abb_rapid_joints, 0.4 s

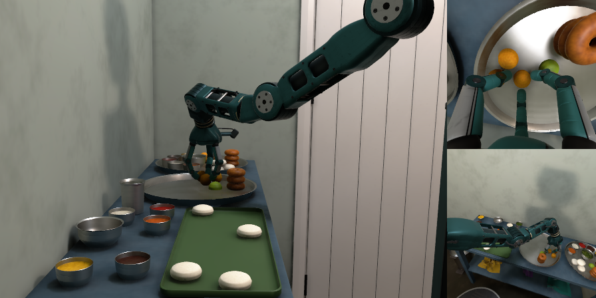R joints 38 51 47 -35 -77 -118, 501 -413 37, 0 0 -100, 15 99 0, 38, tips 0 -28 152, 24 14 152, -24 14 153. Torso joints 602. Base. Camera 343 953 323, 8 -99 -15, -100 -8 1
MoveAbsJ [38.4,50.8,46.7,-35.1,-77.3,-118.2], vmax, fine, tool0;
g_MoveTo 38.2;
Set_thumb [0.0,-27.8,152.4];
Set_index [23.6,13.6,152.4];
Set_middle [-23.5,13.6,152.6];
Set_torso [602.3];
Set_base [0.0,0.0,0.0];

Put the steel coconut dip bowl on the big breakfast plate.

MoveAbsJ [38.3,50.9,50.8,-34.6,-80.9,-120.6], vmax, fine, tool0;
g_MoveTo 40.3;
Set_thumb [0.0,-28.3,152.4];
Set_index [24.4,13.9,152.3];
Set_middle [-24.4,13.9,152.6];
Set_base [-0.2,0.0,0.0];
